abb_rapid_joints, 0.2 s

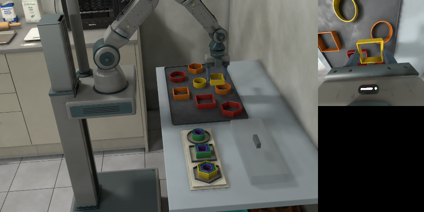R joints -7 38 2 104 -2 38 100, 563 73 101, 0 0 -100, 100 0 0, 65. Torso joints 551. Base. Camera 255 -1524 949, 1 85 -52, 100 -5 -6
MoveAbsJ [-7.1,38.1,1.5,103.9,-1.8,38.2,99.8], vmax, fine, tool0;
g_MoveTo 65.4;
Set_torso [551.1];
Set_base [0.0,0.0,0.0];

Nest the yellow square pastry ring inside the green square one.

MoveAbsJ [-0.8,35.9,1.5,108.5,-2.0,35.9,93.8], vmax, fine, tool0;
g_MoveTo 62.5;
Set_base [-0.1,0.0,0.0];
